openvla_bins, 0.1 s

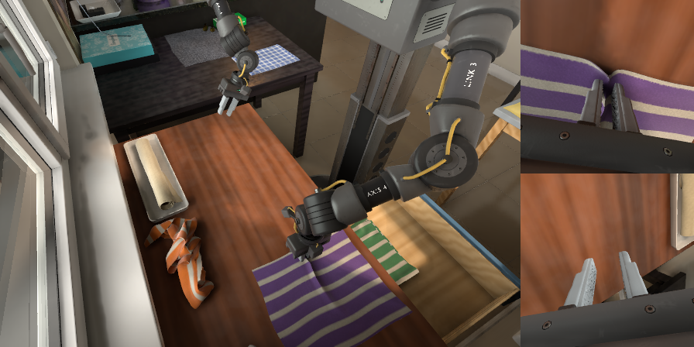R -137 -240 1126, -45 76 47, -76 -4 -65, 30. L 129 237 840, 1 65 76, 89 -34 28, 13. Camera 1606, -1 -65 -76

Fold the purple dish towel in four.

128 128 128 128 128 128 70 128 128 128 128 128 128 30
